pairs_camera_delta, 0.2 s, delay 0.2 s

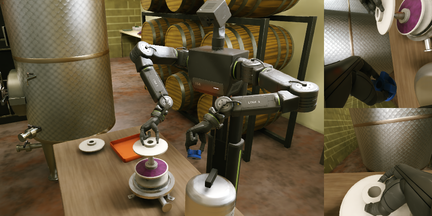R -51 146 1091, 17 90 -40, -98 9 -20, 31, tips 13 10 105, 12 69 105, 5 37 54, -8 33 49, -18 34 44. L 115 160 919, -12 92 -37, 98 6 -18, 14, tips 13 -20 104, 13 -54 105, 5 -38 53, -9 -36 47, -19 -35 43. Camera 802, -1 -92 -38

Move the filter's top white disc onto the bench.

R: position x=+0 y=-9 z=-4 grip=-15 thumb thumb_x=+2 thumb_y=+29 thumb_z=-7 index index_x=+4 index_y=-28 index_z=-7 middle middle_x=+0 middle_y=+1 middle_z=-2 ring ring_x=+0 ring_y=+1 ring_z=-1 little little_x=+0 little_y=+1 little_z=-1 | L: position x=+0 y=+0 z=+0 grip=-14 thumb thumb_x=+1 thumb_y=-15 thumb_z=-4 index index_x=+2 index_y=+16 index_z=-5 middle middle_x=+0 middle_y=+0 middle_z=+1 ring ring_x=+0 ring_y=+1 ring_z=+0 little little_x=+0 little_y=+0 little_z=+0
